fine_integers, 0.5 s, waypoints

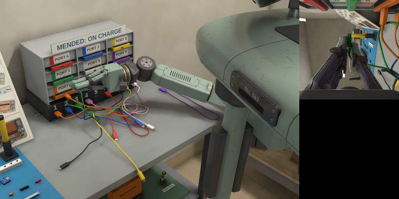R 668 346 143, -20 98 -2, 1 -2 -100, 7. Base. Camera -392 490 737, 80 -29 -52, -33 -94 2
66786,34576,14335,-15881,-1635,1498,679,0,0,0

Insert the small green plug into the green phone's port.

69113,35616,13840,-15910,-1570,1488,0,4,0,0
